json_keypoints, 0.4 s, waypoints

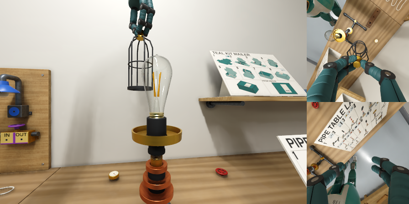R 477 -219 374, 0 0 -100, -5 -100 0, 66, tips 0 -42 146, 12 41 147, -12 41 147. L 459 266 551, 1 -3 -100, 34 94 -3, 6, tips 0 13 145, 12 -10 146, -12 -11 147. Base. Head 32 0. Camera 185 48 339, 85 53 0, 53 -85 0
{"right": {"points": [477.5, -219.0, 493.8, 479.0, -176.2, 373.8, 475.1, -261.8, 373.8], "thumb": [0.0, -42.1, 145.7], "index": [11.5, 40.9, 146.6], "middle": [-11.5, 40.6, 146.7]}, "left": {"points": [458.3, 270.4, 671.0, 463.5, 278.7, 550.7, 454.5, 254.0, 551.5], "thumb": [0.0, 12.8, 145.0], "index": [11.5, -10.2, 146.4], "middle": [-11.5, -11.0, 146.8]}, "base": [0.0, 0.0, 0.000], "head": [0.560, 0.002]}

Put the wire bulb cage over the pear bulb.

{"right": {"points": [477.3, -219.2, 492.9, 478.8, -176.2, 372.9, 474.9, -262.2, 372.9], "thumb": [0.0, -42.3, 145.7], "index": [11.5, 41.3, 146.6], "middle": [-11.5, 41.3, 146.7]}, "left": {"points": [369.7, 168.2, 750.2, 371.5, 172.8, 629.9, 368.6, 153.1, 630.7], "thumb": [0.0, -1.6, 138.3], "index": [11.5, -0.2, 142.4], "middle": [-11.5, 0.9, 141.7]}, "base": [0.1, -0.1, 0.000]}
